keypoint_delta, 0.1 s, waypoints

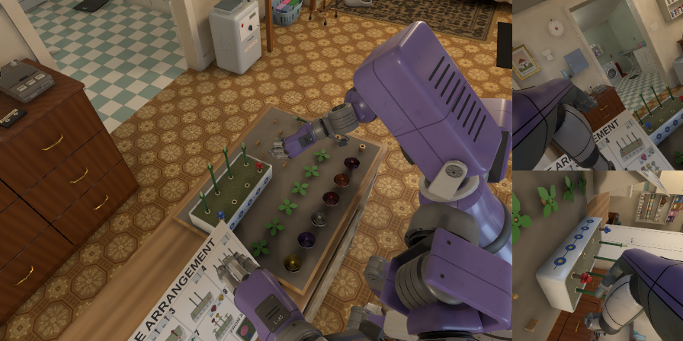R 10 772 696, -68 53 50, -59 -1 -80, 15, tips 15 26 124, 15 68 125, 6 43 73, -10 40 66. L -35 557 191, -23 88 42, 60 47 -65, 96, tips 15 12 123, 21 -106 124, 4 -106 125, -13 -107 122. Base. Camera 909, -5 78 62, 100 7 0

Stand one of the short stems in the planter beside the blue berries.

R497483538547552483545556485t500500500i500500500m500500501r500500499 L500500501 B500500500
